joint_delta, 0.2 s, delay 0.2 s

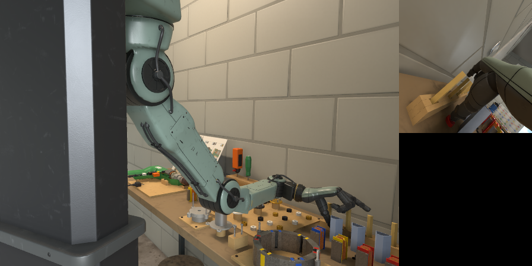R joints 17 36 52 -82 -75 77, 666 -424 62, -15 -70 -69, 15 -71 69, 76, tips 20 -8 149, 20 122 149, 8 53 90, -13 49 80. Torso joints 644. Base. Camera -375 -365 431, 89 44 -9, 44 -90 1

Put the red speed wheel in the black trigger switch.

R484496510520478490507t504493498i500500501m500499499r500500500 B500500500
